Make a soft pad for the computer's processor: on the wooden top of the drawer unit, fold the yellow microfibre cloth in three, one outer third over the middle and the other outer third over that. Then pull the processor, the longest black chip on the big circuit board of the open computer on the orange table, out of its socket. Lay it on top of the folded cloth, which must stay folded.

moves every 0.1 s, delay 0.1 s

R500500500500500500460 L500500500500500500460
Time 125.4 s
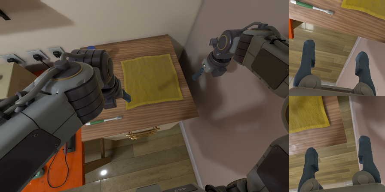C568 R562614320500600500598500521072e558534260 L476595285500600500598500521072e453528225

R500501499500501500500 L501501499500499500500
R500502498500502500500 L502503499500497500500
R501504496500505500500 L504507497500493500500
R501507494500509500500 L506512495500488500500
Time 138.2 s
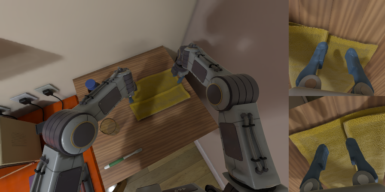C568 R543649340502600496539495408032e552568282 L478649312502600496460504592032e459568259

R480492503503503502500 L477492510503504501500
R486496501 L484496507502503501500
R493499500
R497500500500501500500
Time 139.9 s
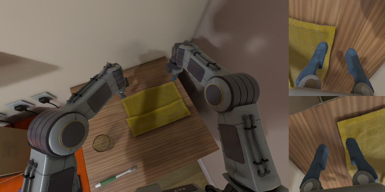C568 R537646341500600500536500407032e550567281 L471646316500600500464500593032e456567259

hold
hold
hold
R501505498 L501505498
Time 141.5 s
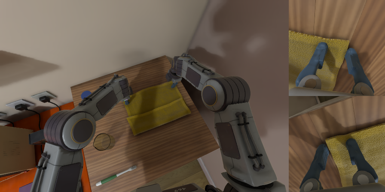C568 R539662338500600499536499407032e551574284 L474662312500600500464500593032e457575261

hold
hold
R500502500
R500503500
R500504500
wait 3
R500502500501500500468 L500502500500500500490
L500502500500500500490
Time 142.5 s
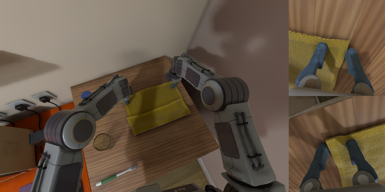C568 R539662338500600499536499407032e551574284 L474662312500600500464500593032e457575261

L500502500500500500490
R500501500 L500501500501500500490
L500501500501500500490
L500501500501500500490
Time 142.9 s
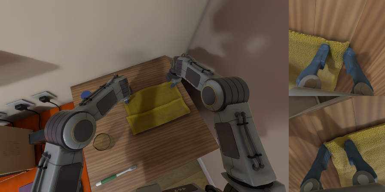C568 R539662338500600499536499407013e551574284 L474662312500600500464500593022e457575261

R500501500 L500501500500500500490
L499501501500500500492
L499501500500500500494
L499501500500500500495
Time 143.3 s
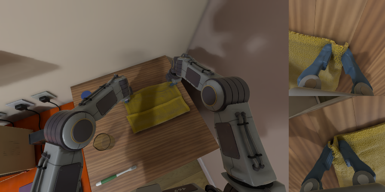C568 R539662338500600500536500407004e551574284 L474662312500600500464500593008e457575261

hold
hold
R500496499501500500500 L500496499501500501500
R501490497502500501500 L501491497502500501490
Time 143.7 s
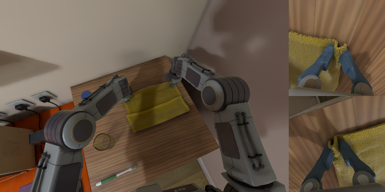C568 R539662338500600500536500407004e551574284 L474662312500600500464501593004e457575261

R502482492504500501500 L503482493504500502500
R505475487505500502500 L505476487505500502500
R507473480506500502500 L508473481506500503500
R508473474506500502500 L510474475506500503500
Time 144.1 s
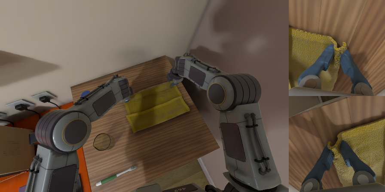C568 R540658336499600504536504407004e553567282 L475657310499600503464496593003e456570260

R510477469505500502500 L513477470506500502500
R511481466505500502500 L513481467505500502500
R512486464505500502500 L514485465505500502500
R512490462505500502500 L515490464505500502500
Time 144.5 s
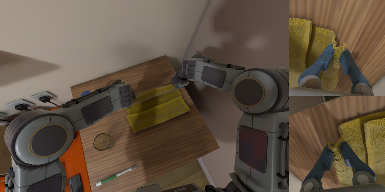C568 R543650327497599511536511407004e558553276 L478650301496599511464489593003e452559256

R513494461505500502500 L516495463505500502500
R513499461505500502500 L515499462505500503500
R513505462506500502500 L515505463505500503500
R512511463506500502500 L514510465506500503500
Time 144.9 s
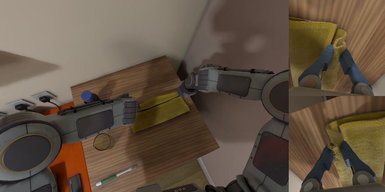C568 R548647313494598517535518408004e566543269 L484647288493598517465481592003e453552253

R511518468507500502500e510499498 L513518469506500503500
R509522473507500502500 L511522474507500502500
R506522481506500502500 L507522482506500502500
R503517488504500502500 L504518489
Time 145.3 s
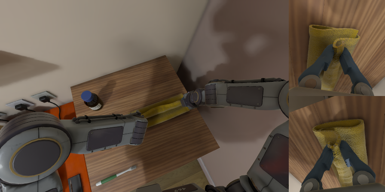C568 R551652304492597524535525410004e568543268 L488652279490597523465475590003e458553253

R502511494503500501500 L502511494503500501500
hold
hold
hold
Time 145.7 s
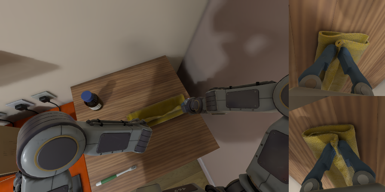C568 R552656300491596528535529411004e570546270 L489656276489596527466470589003e462556254

hold
hold
R500500500500500500528 L500500501500500500529
hold
hold
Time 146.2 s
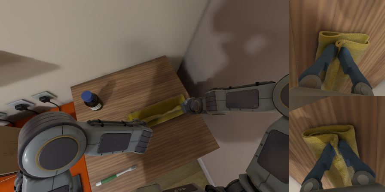C568 R552656300491596528534529411008e570546270 L489656276489596527466470589007e462556254

hold
hold
hold
hold
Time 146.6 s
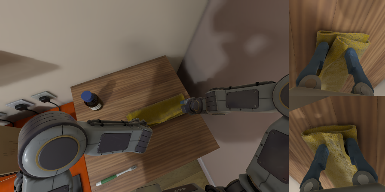C568 R552656300491596528535529411032e570546270 L489656276489596527466470589032e462556254

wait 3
L500500499
R500500499499500500500 L501500498499500500500
R501500496497500500500 L502500496497500499500
R503500491495500499500 L504500492495500498500
R505499486492500497500 L506500486492500497500
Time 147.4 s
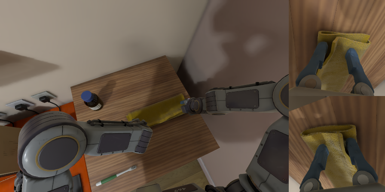C568 R552656300491596527535528411032e570546270 L489656275489596527466471589032e462556254

R506498481489500496500 L508498481489500496500
R507493478487500495500 L509493478487500495500
R508484477486500495500 L508484478487500495500
R507472479488500496500 L508472480488500495500
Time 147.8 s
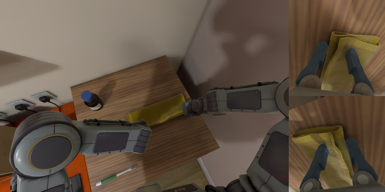C568 R554655294495599515535516408032e568542268 L492655269494599514464484592032e458555254

R505460483490499497500 L506460483490500496500
R502453487493498498500 L504453488493502497500
R497454492496495500500 L500453493495506499500
R491461494499492502500 L497461498497510500500
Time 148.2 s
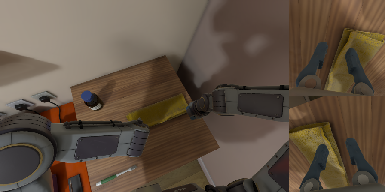C568 R556643288498600505537505407032e569533256 L494643264499600504465495594032e452547249

R485472496501488504500 L493472501498515500500
R480482497503485506500 L491483503499519500500
R477490497504482507500 L489490504499522500500
R476494497504481508500 L489494505500524500500
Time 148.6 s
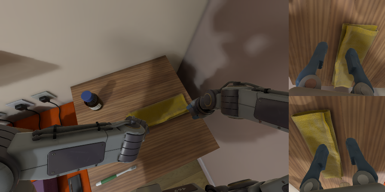C568 R551634287493600505549508413032e570529250 L492634264499600503481497598032e448542245

R475495496504481508500 L489495505500525500500
R475496496504481508500 L489496505500525501500
R475496496504481508500 L489496504499525501500
R475496496504480508500 L489496504499524501500
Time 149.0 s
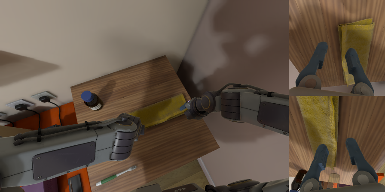C568 R544632286484598507563516424032e571529249 L488632266500600503506497600032e446541243

R474496496504480508500 L489496504499524500500
R474496496504480508500 L488496504500524500500
R474496495504481508500 L488496504500525500500
R475495495504481508500 L489496504500525500500
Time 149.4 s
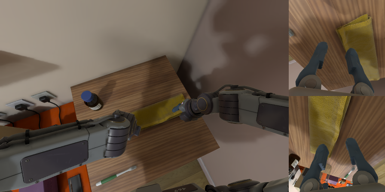C568 R534631284473596507578526443032e572529250 L484631267500600502536498593032e443539241

R475495495504481508500 L489496505500524500500
R475495496505481508500 L489496504499524501500
R475496496505481508500 L489496505499524501500
R475496496504480508500 L489496505500525501500
